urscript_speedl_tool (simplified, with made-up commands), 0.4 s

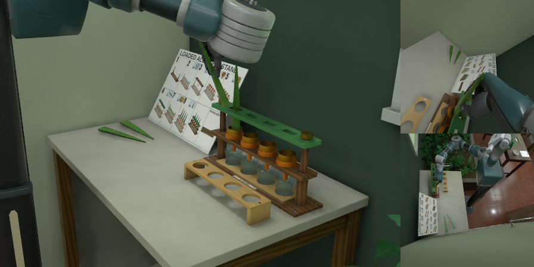R 38 288 1257, 11 99 1, -47 4 88, 9, tips 15 29 124, 15 63 126, 6 43 69, -10 41 62, -21 40 56. Base. Camera 595, 0 35 94, 100 -1 0

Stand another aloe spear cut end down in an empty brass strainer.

speedl(in_tool([-0.157, -0.123, -0.061, -0.04, 0.71, -0.13]), a=5)
rq_move(255)
set_thumb([0.000, 0.000, 0.000])
set_index([0.000, 0.000, 0.000])
set_middle([0.000, 0.000, 0.000])
set_ring([0.000, 0.000, 0.000])
set_little([0.000, 0.000, 0.000])
set_base([0.000, 0.000, 0.000])
